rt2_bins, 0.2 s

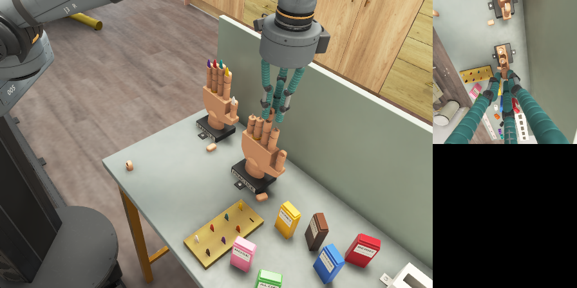R 705 25 238, 0 0 -100, 22 98 0, 19. Base. Camera 625 -529 682, -5 70 -71, 99 11 4

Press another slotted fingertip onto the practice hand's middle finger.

0 128 128 126 128 128 128 239 128 128 128
